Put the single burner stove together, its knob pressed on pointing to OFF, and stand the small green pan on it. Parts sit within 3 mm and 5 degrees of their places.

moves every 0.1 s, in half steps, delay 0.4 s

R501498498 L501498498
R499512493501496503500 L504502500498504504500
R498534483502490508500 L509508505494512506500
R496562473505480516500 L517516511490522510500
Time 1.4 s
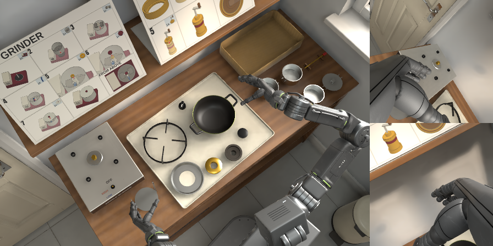C567 R547793403408539499498497600081t513490603i518589604m503590605r489590602l476588586e653814370 L460827309509526596591458503081t513510603i518411604m503411605r489410602l476412586e468838201

R494588465507472522500 L525522518484530517500
R491606461506468526500 L529528522482536520500
R490618459505464525500 L531532523482540522500
R493618462504464527500 L530532520483540523500
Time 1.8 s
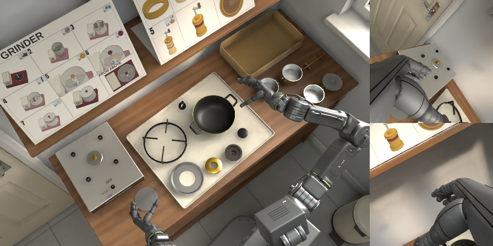C567 R546796401407536496494496600081t513490603i518589604m503590605r489590602l476588586e654817371 L460828309512528595591460500081t513510603i518411604m503411605r489410602l476412586e468838201

R495614470502466530500e490688476 L531532519485542524500
R496604478502472530500 L531532519487542525500
R493596483498476529500 L531532519488542523500
R482580483498484512500 L532532517490542524500
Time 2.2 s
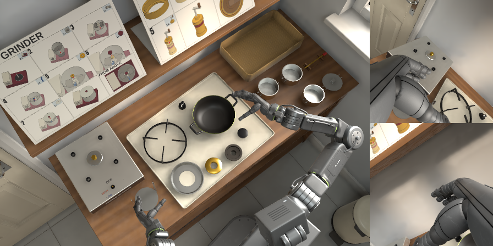C567 R545813395405523480477490597081t513490603i518589604m503590605r489590602l476588586e656842376 L465833313528540587594469484081t513510603i518411604m503411605r489410602l476412586e467838202

R467566480495492488500 L532534517491542525500
R454552476494500469500 L534534518493542526500
R446544474493504458500 L532532517496542525500
R445540475494508456500e474406557 L532532517496542525500
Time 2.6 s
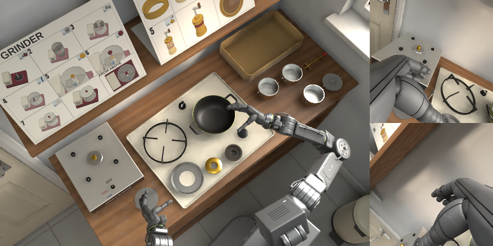C567 R543830391407507464464485592081t513490603i518589604m503590605r489590602l476588586e654870371 L471839316541552575591480464081t513510603i518411604m503411605r489410602l476412586e466839204

R450538480496510457500e450442555 L530532516497542523500
R451536481496510457500 L530532516498540524500
R446536478494508456500 L530532516502540526500
R440538472494506456500 L533532515504542527500
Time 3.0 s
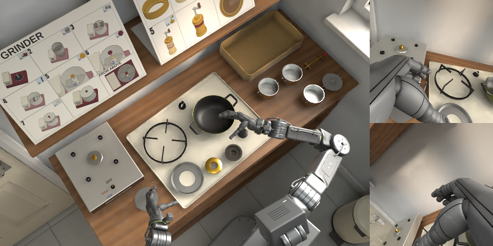C567 R535840387410520463461494592081t513490603i518589604m503590605r489590602l476588586e652867374 L477845319550561562582491443081t513510603i518411604m503411605r489410602l476412586e464840207

R437540469495504454500e366518547 L533534515504542527500
R437538469495504454500e372488540 L533534515506542526500e490508522
R439538470495506454500e385456536 L534534516508540527500
R438538472497506455500e407416534 L534534513510540528500
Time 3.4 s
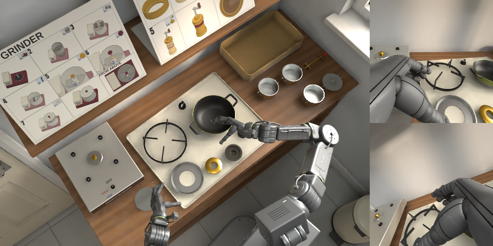C567 R527847384415541466466507594081t513490603i518589604m503590605r489590602l476588586e641863383 L482851322553569549566502425081t513510603i518411604m503411605r489410602l476412586e462842210

R440540472497506455500e415386527 L534536513512538529500
R442538476496506457500e420376518 L531534514513536527500
R450534480497506460500e424388507 L527530512513532523500e493512517
R460528486497506467500e433410498 L524524510510526519500e494516515
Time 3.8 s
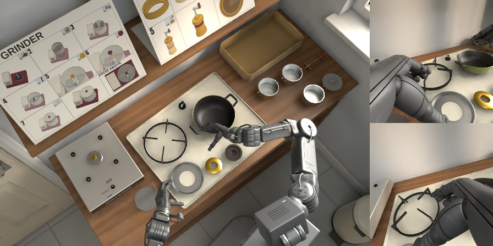C567 R516855379428560467472519594081t513490603i518589604m503590605r489590602l476588586e620863390 L487857325552576538545514412081t513510603i518411604m503411605r489410602l476412586e461844214

R472520489497504476500e446436494 L517516507509518514500
R482514491499504486500e464462495 L512510504504512509500
R491506495499502493500 L508504502503506504500
hold
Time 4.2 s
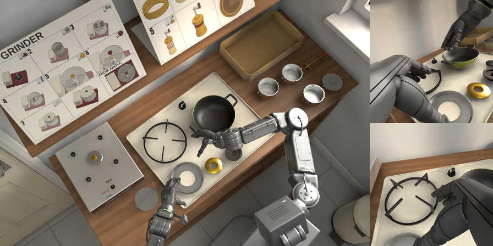C567 R506862375443576467480527594081t513490603i518589604m503590605r489590602l476588586e606845394 L492863327547581533523525406081t513510603i518411604m503411605r489410602l476412586e460846218

hold
L503498499
hold
hold
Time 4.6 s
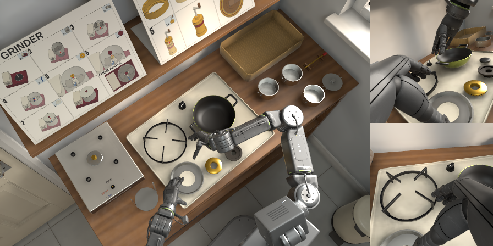C567 R503865374450580467485529594081t513490603i518589604m503590605r489590602l476588586e599836393 L493865328546583533515529405081t513510603i518411604m503411605r489410602l476412586e459847219

hold
R504498497
L504498497
hold
R504498497
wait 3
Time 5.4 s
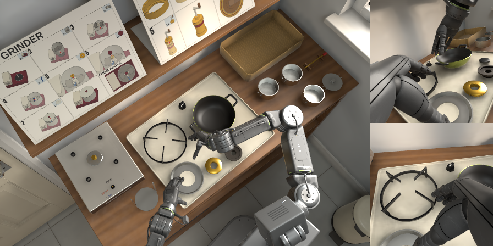C567 R503865374450580467485529594081t513490603i518589604m503590605r489590602l476588586e598836393 L493865328546583533515529405081t513510603i518411604m503411605r489410602l476412586e459847219

R503478499e501482498 L503480499
R503458499e498464495 L503458499
R503440499e499452493 L503440499
R501434498e498446490 L503434499
R501442498e498454490 L503442499
R501456498e498466492 L503456499
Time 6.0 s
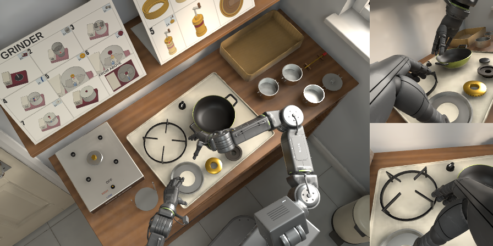C567 R503864374450580467485529594081t513490603i518589604m503590605r489590602l476588586e599835393 L493864328546583533515529405081t513510603i518411604m503411605r489410602l476412586e459847219

R503474499e498480495 L503472499
R503486499
hold
hold
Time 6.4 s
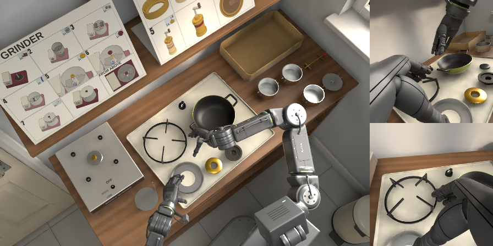C567 R503854374450580467485529594081t513490603i518589604m503590605r489590602l476588586e599827392 L494854328546583533515529405081t513510603i518411604m503411605r489410602l476412586e459844221

hold
hold
B501505499
B503514497
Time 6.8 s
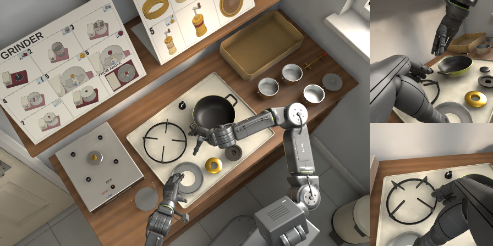C567 R503851374450580467485529594081t513490603i518589604m503590605r489590602l476588586e599824391 L494851328546583533515529405081t513510603i518411604m503411605r489410602l476412586e458843222

B505524494
R494500494501500498500 B507534492
R495498493 B509543491
B511550489
B512555487
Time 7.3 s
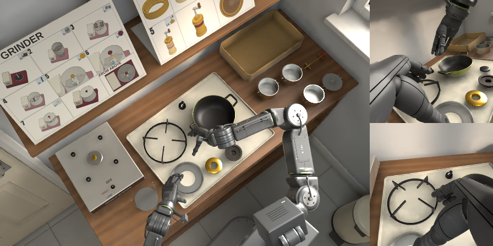C567 R502851373449580467486530594081t513490603i518589604m503590605r489590602l476588586e597824389 L492851327546583532514529405081t513510603i518411604m503411605r489410602l476412586e456843221

B513560486
R501500498 B514564486
B515566486
B515567485
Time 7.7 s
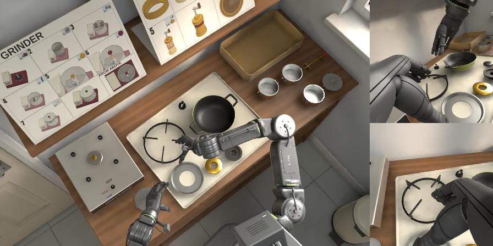C567 R488851364449580469489529595081t513490603i518589604m503590605r489590602l476588586e585824379 L476851318547583531511529405081t513510603i518411604m503411605r489410602l476412586e440843214

B514565485
B514562486
B513558487
B511553488
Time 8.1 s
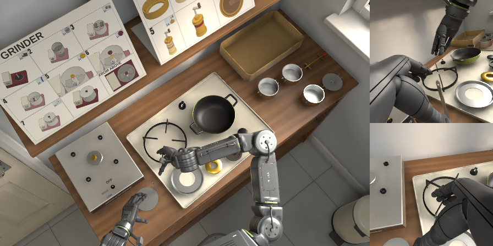C567 R468851352448580471493529595081t513490603i518589604m503590605r489590602l476588586e567824364 L454851307548583529507529405081t513510603i518411604m503411605r489410602l476412586e414843205

B510546489
B508538491
B506529494
B504519496
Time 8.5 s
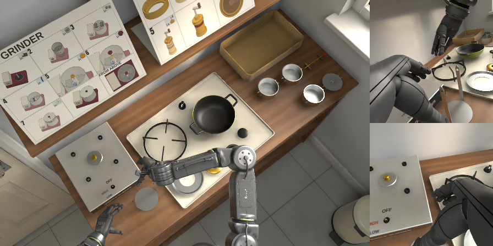C567 R448851342447580474497529596081t513490603i518589604m503590605r489590602l476588586e547824349 L433851297550583527503529404081t513510603i518411604m503411605r489410602l476412586e388843197

L506498500 B502509498
hold
hold
hold
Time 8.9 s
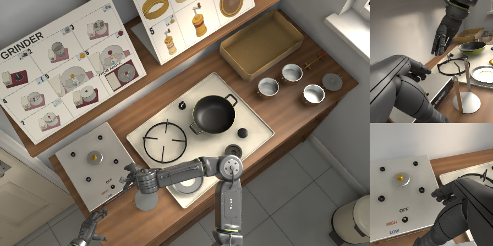C567 R437851336446580475499529596081t513490603i518589604m503590605r489590602l476588586e535824340 L420851292550583526501529404081t513510603i518411604m503411605r489410602l476412586e372843193

hold
hold
Lm500502500
Li498500500m500517498r500511501l500503502
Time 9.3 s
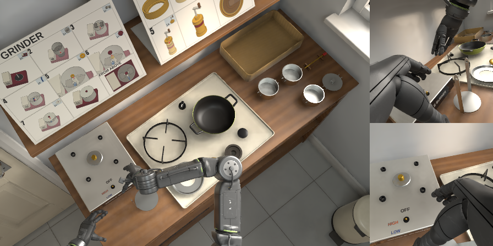C567 R437851336446580475499529596081t513490603i518589604m503590605r489590602l476588586e534824339 L420851292550583525501529404081t513510603i518411604m503411605r489410602l476412586e370843193

Li496500500m500540486r500539494l501520506
Li496500500m501547466r501551474l505547495
Li497500500m502533462r502540458l506551470
Lm502513473r502518462l504531461
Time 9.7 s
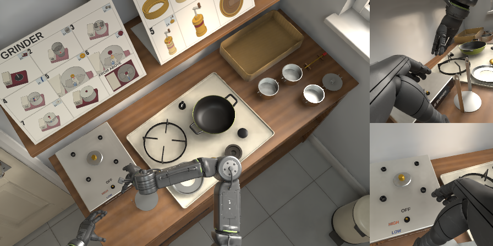C567 R436851336446580475499529596081t513490603i518589604m503590605r489590602l476588586e533824339 L420851292550583526501529404081t513510603i518411604m503412605r489410602l476412586e370843192

Lr500503479l501507471
Lm500500496r501500493l500500490
Lr500500498l501500498
Rm500498500 Lr500500499l500500498
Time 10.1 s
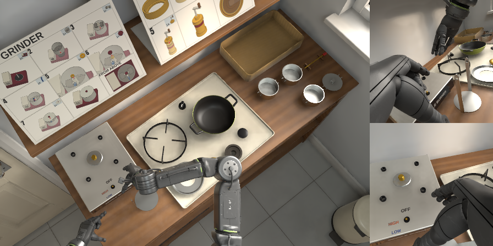C567 R436851336446580475499529596081t513490603i518589604m503590605r489590602l476588586e533824339 L420851292550583526501529404061t513510603i513411604m505463569r491465569l482466571e370843192

Ri498500500m500483498r500489501l500497502
Ri496500500m500460486r500467495l501480506 Lr500500499
Ri496500500m501453466r501449473l505453495
Ri497500500m502467462r502457459l506449470
Rm501487473r502480461l504469461
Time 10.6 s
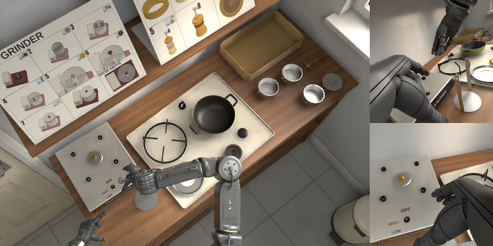C567 R436851336446580475499529596081t513490603i518589604m503588605r489590602l476588586e533824339 L420851292550583526501529404061t513511603i513411604m505463563r491466556l482468551e370843192

Rr501495482l501492473
Rm500500496l500500490
Rt500501500i500499500r500500497l500501495 Lt500499500i500501500
R521498505500502500500t500506501i500494501r500501496e522494497 L520498505499500502500t500494501i500506501
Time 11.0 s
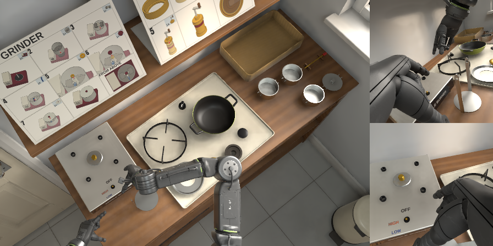C567 R436851336446580475499529596061t513490603i513589604m505538569r491535570l482534571e533824339 L420851292550583526501529404061t513511603i513411604m505463563r492466556l482467551e370843192

R548498515501504503500t500512501i500489501e552484491 L541498515501498504500t500488501i500511501
R583498529501508503500t500515501i500485501e591478482 L571498527500498506500t500485501i500515501
R611498540501510504500t500513500i500486500e615492475 L595498538501496509500t500487500i500514500
R626500547501512504500t500512500i500487500e627514471 L610498543500496511500t500488500i500513500
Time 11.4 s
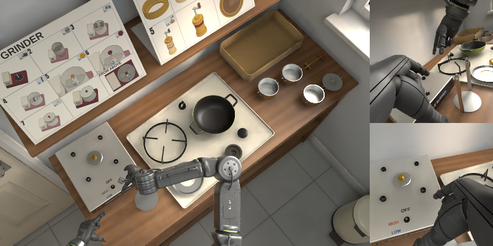C567 R436851336446580475499529596059t513490603i513588604m505537563r492533558l482532551e533824339 L420851292550583526501529404059t513510603i513412604m505463563r492466555l482467551e370843192

R631500549501512504500t500513500i500488500e629532465 L617500548500496513500t500487500i500512500
R631506549502512505500t500512500i500488500 L617506548500496513500t500488500i500512500
R630514546502512505500t500509500i500488500 L617512548502494511500t500491500i500512500
R628524546502514505500t500509500i500495500 L615518545502494511500t500491500i500505500
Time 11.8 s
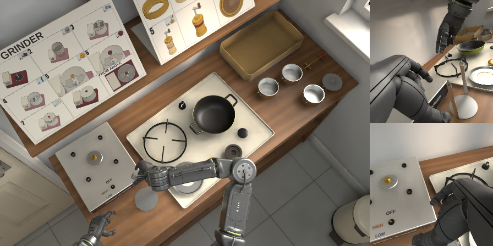C567 R450851342443579478503529596034t513507605i513570605m505537563r492534556l482533550e546822337 L431851297546585526501529404034t513494605i513430605m505463563r492466555l482467551e369841201

R626532545501514504500t500505500i500495500 L614526545502494511500t500495500i500505500
R622544544501514504500t500504500 L610534543500496511500t500496500
R621554543501512504500t500501499 L608542543500496511500t500499499e580500620
R616562539503512503500t501514495i502486495m500500498r500500499l500500499 L607548540500496511500t501485495i502515495m500500498r500500499l501500498e584498609
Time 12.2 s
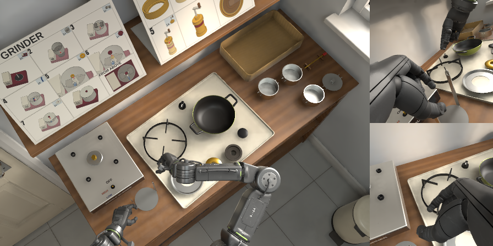C567 R472852350439577483509528596014t513520605i513556605m505537562r492534556l482533550e568829330 L451853306539588527501529404014t513480605i513444605m505463562r492466555l482467551e373836224

R614568538503512503500t500502500i500499500m501500500r500499500l501500500 L603552539502496511500t500498500i500501500m501500500r500501500l501500499
R612568538503514503500t500509498i501491497m500500499r500500499l501500499 L600556540502494513500t500491498i501509497m500500499r500500499e598488590
R612570538501514504500t502515494i503485493m500500497r500500498l500500498 L597562539500494513500t499505502i499493502e601484580
R592576535501514504500t499496501i499505501m500500501r500500501l500500501e536536434 L581568535500494511500m500500501r500500501e591500566
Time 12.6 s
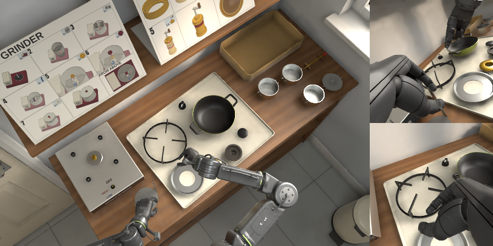C567 R493860359435575488515528595007t513525604i513552605m505537562r492534555l482533550e585840318 L469859314533590528502529404007t513475604i513448605m505463562r492466555l482467551e384835246

R563586527502514505500r500500501l500500501 L560572530500496511500m500500501r500500501e571530551
R526578516503510503500m500500502 L537566522501498509500e549546535
R500562506501508503500 L518554515e533538520
R489538500e498502506 L506536506501498503500e518524510
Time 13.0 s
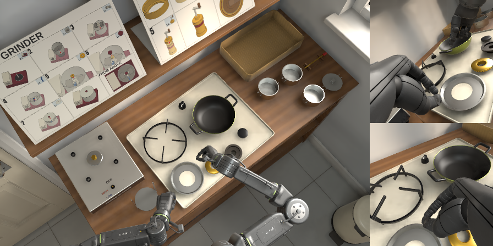C567 R511872366432573494521528594000t514534602i514542602m505537560r492534554l482533548e596849304 L486869321525592528503529404000t513470603i514453604m505463561r492466555l482467550e400834262

L502518501
hold
hold
hold
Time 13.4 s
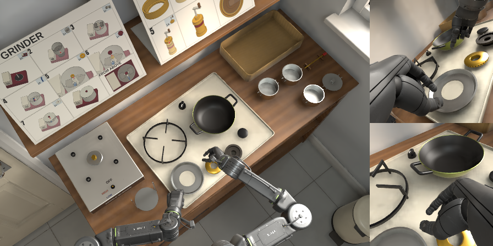C567 R516885369430572498526528592005t512527604i513551605m505537562r492534555l482533550e599852298 L493879325521593529503529404005t512473604i513448605m505463562r492466555l482467550e410839269

hold
hold
R499498497
L497498497
hold
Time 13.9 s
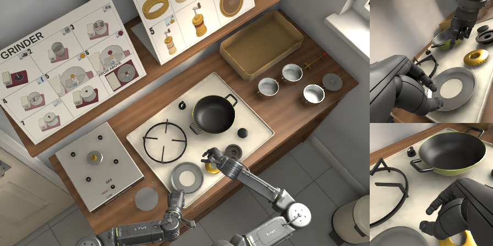C567 R515886369430572499527528592005t512526604i513551605m505537562r492534555l482533550e598852299 L493881325520593529503529404005t512473604i513448605m505463562r492466556l482467550e411840270

hold
R499498497
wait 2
R480518497 L507524505
R458540498502502501500 L512550515
R439558498 L517576523499502502500e523602506
R433566497 L518586526e528630499
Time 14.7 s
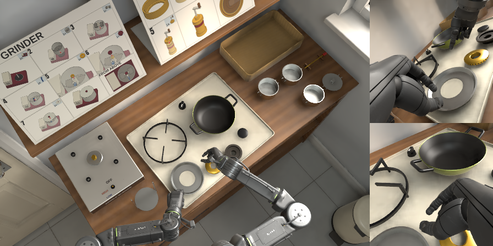C567 R515886369430572499527528592005t512526604i513551605m505537562r492534555l482533550e598852299 L493881325520593529503529404005t512473604i513448605m505463562r492466556l482467550e411840270

R437560497 L517580523e528626493
R446552496 L515568516e527602489
R459540496 L513554511e524580487
R468532495 L509542510e522568487
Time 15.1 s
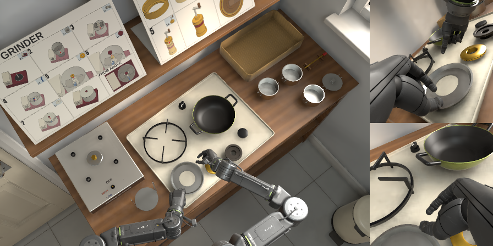C567 R509893369430572500528527592005t512526604i513551605m505537562r492534555l482533550e596850304 L495889328520594529502529404005t512473604i513448605m505463562r492466556l482467550e413847271

R478520496 L504528506
hold
hold
hold
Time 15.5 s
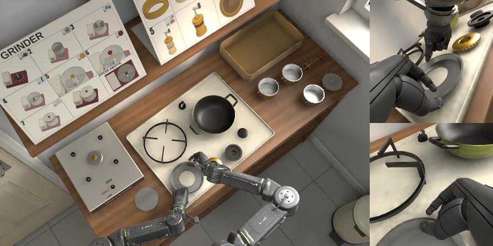C567 R500902369430572500527527592005t512526604i513551605m505537562r492534555l482533550e590847313 L497901332520594528502529404005t512473604i513448605m505463562r492466556l482467550e417866269

hold
Rt500504500i500497500 Lt500496500i500504500
hold
Rt500504500i500497500 Lt500496500i500505500
Rt500504500i500496500 L501498498t500496500i501505500
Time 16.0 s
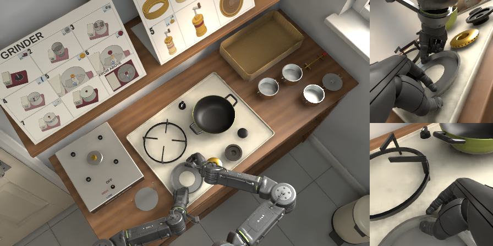C567 R498904369430572500527527592005t512526604i513551605m505537562r492534555l482533550e587846316 L497904332520594529502529404004t512473604i513448605m505463562r492466556l482467550e419871268

Lt500496500i501505500
Rt500499500i500496500 Lt500496500
Ri500496500 Lt500498499i500504499
Rt500501500 Lt501493497i501509496m500500499r500500499l500500499
Rt501507498i501495498m500500499r500500499 Lt501487495i502514494m500500497r500500497l500500498
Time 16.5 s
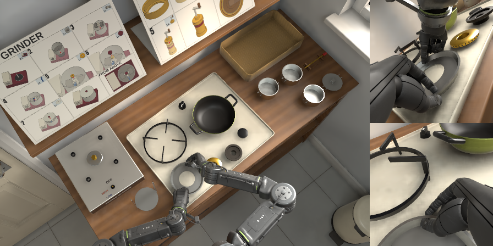C567 R498904369430572500527527592000t512531604i513548605m505537562r492534555l482533550e587846316 L497904333520594529502529404000t513468604i513453606m505463562r492466556l482467550e419871268

Rt502514496i502490495m500500497r500500498l500500498 Lt502485494i503514494
Rt502516494i502488494r500500497 Lm500500497r500500498l501500498
Rm500500497l501500498 Lm500500497r500500498l501500498
R501496498m500500497r500500498l501501498 L499496496i496514493r500500498
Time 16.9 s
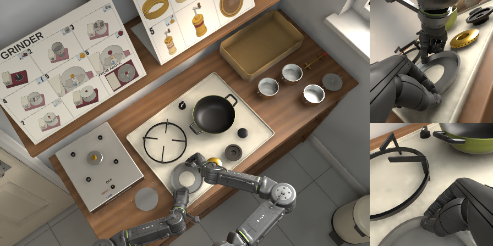C567 R498904369430572500528527592000t512530604i514544606m505537562r492534555l482533550e587846316 L498904333520594529502529404000t513467604i514455606m505463562r492466555l482467549e419871268

R500492500r500500498 L501492496m500500497r500500498l500500498
R500480500t502513495m500500497r500500498l500500498 L501480496
R499464497r500500498l500500498 L499464496t502486494m500500498r500500498l500500498
R501438498 L499438496m500500498r500500498l500499498
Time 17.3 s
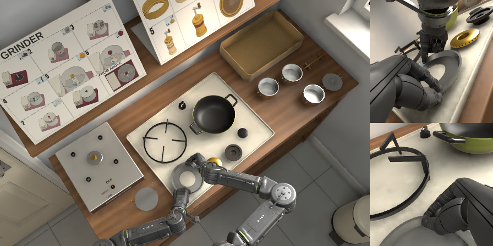C567 R498904369430572500527527592000t512533604i514543605m505537559r492534553l482533548e587846316 L497904333520594529502529404000t516467604i522457605m505463558r492467552l483467547e419871268

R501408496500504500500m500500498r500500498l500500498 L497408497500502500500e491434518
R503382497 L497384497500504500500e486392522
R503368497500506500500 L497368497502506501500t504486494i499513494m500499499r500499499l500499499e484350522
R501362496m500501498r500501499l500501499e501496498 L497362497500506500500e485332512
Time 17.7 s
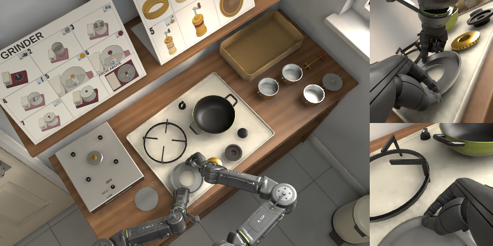C567 R498901369430572500527527592000t512533604i514543605m505537556r492534550l482534545e588846315 L498901333520594529502529404000t513466604i518456605m505463555r492467550l482467545e419870268

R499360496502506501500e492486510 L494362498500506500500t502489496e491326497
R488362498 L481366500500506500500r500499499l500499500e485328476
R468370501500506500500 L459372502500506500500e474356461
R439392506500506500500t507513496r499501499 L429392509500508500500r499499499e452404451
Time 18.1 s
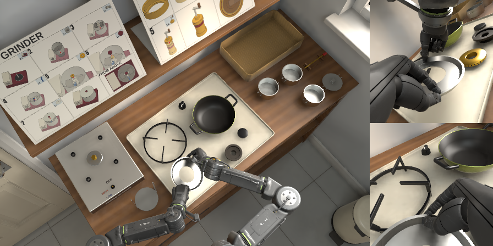C567 R498884369430572501530528591000t512534603i514543605m505537554r492533549l482534544e590846313 L497884333520594529501529404000t512464603i517460604m505463554r492466548l482466543e417855271

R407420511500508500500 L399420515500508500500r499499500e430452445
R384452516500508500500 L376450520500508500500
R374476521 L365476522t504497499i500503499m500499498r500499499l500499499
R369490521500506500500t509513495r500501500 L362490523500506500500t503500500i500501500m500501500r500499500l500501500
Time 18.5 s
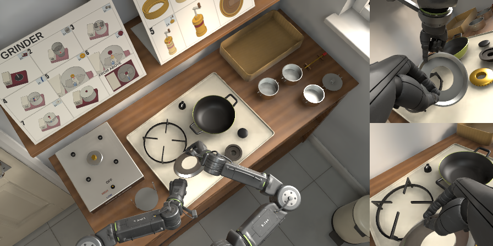C567 R497862370430571504532527591000t508534603i515542604m505538552r492534548l482535543e587842316 L495862333521594528497529404000t510464603i515459604m505462553r492465547l482465543e414827269

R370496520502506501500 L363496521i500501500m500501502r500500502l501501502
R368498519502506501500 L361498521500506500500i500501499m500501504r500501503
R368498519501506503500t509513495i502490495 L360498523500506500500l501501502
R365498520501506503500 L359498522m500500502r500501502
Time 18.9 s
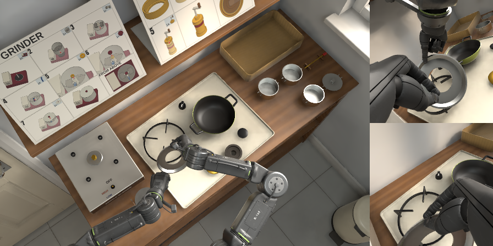C567 R480851373431572506536527589000t509534604i515542604m505538552r491535547l482535543e572830328 L476851336522594527493529405000t510464603i515459604m505462553r491464547l482464543e401821260

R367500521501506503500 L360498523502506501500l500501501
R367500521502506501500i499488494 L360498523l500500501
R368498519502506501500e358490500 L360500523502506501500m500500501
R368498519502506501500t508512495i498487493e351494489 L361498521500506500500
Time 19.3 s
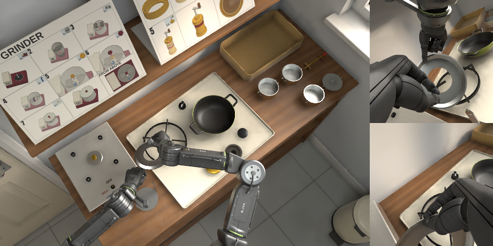C567 R457851377431572509539527588000t510534604i515542604m505538552r491536547l482535543e552823336 L453851341523594526490529405000t510466604i514457605m505463556r491465549l482466545e390826251

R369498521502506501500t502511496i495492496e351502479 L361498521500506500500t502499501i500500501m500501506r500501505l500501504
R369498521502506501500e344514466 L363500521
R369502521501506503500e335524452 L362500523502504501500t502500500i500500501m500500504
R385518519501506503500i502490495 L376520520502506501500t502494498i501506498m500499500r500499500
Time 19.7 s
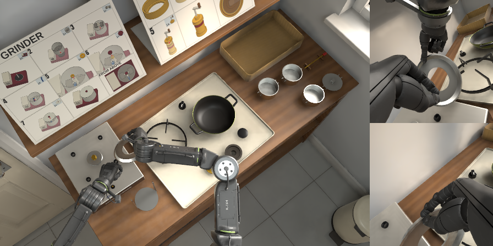C567 R435851381431572511542527586000t512536603i521540604m505538552r491536547l482535543e529820338 L429851345524594525487529405000t510466604i514457604m505463557r492465551l482466546e384832245

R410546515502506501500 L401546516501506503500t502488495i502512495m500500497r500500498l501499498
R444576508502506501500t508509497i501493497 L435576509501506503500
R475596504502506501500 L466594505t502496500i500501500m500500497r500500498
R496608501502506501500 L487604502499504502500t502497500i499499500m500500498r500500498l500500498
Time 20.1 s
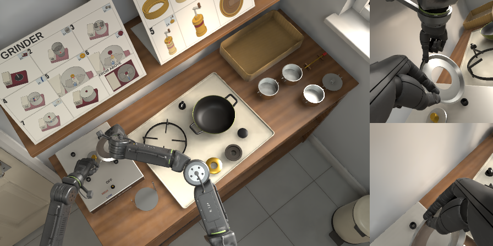C567 R412851385432572513545528585000t505537602i515540604m505538552r491536547l482535543e503821333 L405851349525594524484529406000t511466604i514456606m505464562r492467555l482467550e383836245

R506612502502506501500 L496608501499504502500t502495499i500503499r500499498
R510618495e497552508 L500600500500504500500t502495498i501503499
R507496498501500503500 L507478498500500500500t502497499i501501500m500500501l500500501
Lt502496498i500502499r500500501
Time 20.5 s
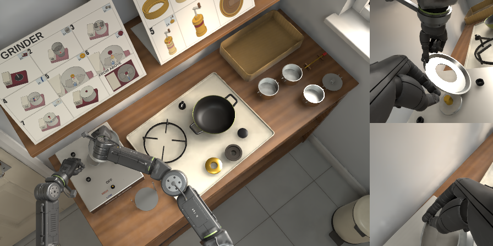C567 R399861387432572515547528584000t504540601i515536602m505538552r491536547l482535543e487829327 L391861351526593524480530406000t510465604i516458605m505464559r492466553l482466548e385843248

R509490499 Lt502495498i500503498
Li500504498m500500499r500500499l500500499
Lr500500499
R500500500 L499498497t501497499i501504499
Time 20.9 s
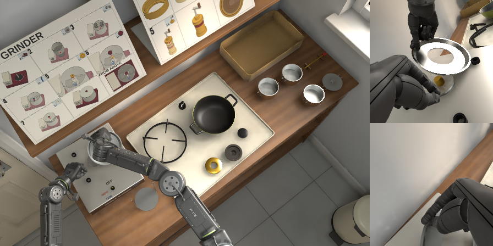C567 R398865388432571517549528583000t503541600i516531599m505538552r491536547l482535543e486831327 L390876352527593523479529407000t510465604i516458605m505464558r492465551l482467547e385851248

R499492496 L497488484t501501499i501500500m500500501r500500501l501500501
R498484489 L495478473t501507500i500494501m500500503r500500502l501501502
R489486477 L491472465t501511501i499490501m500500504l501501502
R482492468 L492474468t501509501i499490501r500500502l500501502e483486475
